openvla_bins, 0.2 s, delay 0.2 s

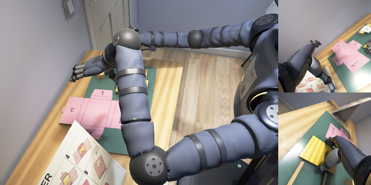R -33 -30 1184, 1 69 73, -14 72 -68, 96, tips 15 -12 123, 21 105 124, 4 104 125, -13 102 121, -28 101 104. L -123 -30 811, 1 68 73, 95 23 -23, 96, tips 15 36 106, 21 -130 107, 4 -130 108, -13 -130 104, -31 -125 83. Base. Camera 872, -1 -68 -73

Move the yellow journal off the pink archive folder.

128 123 123 128 128 128 217 128 129 129 129 127 128 128 127 128 128 128 128 128 127 129 127 129 130 127 128 129 255 128 128 128 128 128 128 128 128 128 128 128 128 128 128 128 128 128 128
